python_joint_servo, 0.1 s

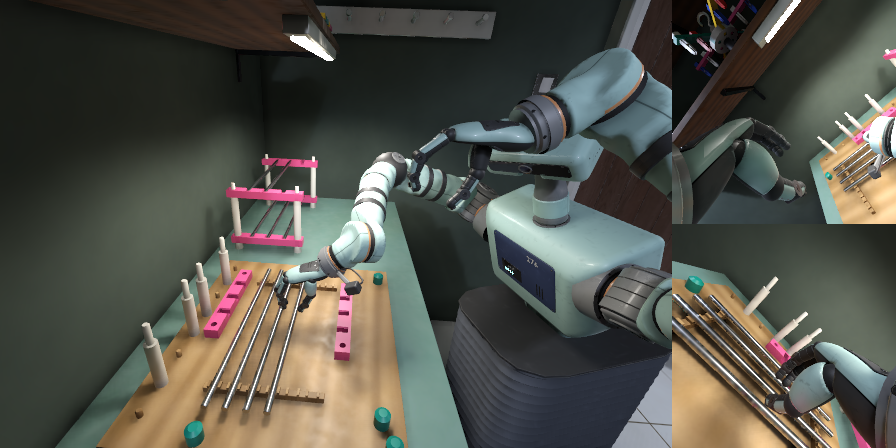R joints 133 33 -103 78 92 -87 123, 707 -4 80, 20 -6 -98, 94 -28 21, 21, tips 13 22 104, 18 57 105, 3 57 105. L joints 143 82 -63 111 115 -101 86, 537 171 385, 41 -8 -91, -89 16 -42, 43, tips 9 -11 104, 18 -67 106, 4 -67 105. Torso joints 71. Base. Camera 745 516 512, -21 -88 -42, -98 21 4
right.servo_j([2.327, 0.571, -1.792, 1.362, 1.603, -1.515, 2.146])
right.gripper.move(0.021)
right.move_thumb(0.013, 0.022, 0.104)
right.move_index(0.018, 0.057, 0.105)
right.move_middle(0.003, 0.057, 0.105)
left.servo_j([2.503, 1.439, -1.091, 1.932, 2.009, -1.769, 1.496])
left.gripper.move(0.043)
left.move_thumb(0.009, -0.011, 0.104)
left.move_index(0.018, -0.067, 0.106)
left.move_middle(0.004, -0.067, 0.105)
torso.move(0.071)
base.move(0.000, 0.000, 0.000)

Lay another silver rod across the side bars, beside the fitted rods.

right.servo_j([2.302, 0.570, -1.803, 1.373, 1.570, -1.499, 2.165])
right.move_thumb(0.013, 0.023, 0.104)
right.move_middle(0.003, 0.056, 0.105)
left.move_index(0.018, -0.066, 0.106)
left.move_middle(0.003, -0.066, 0.106)
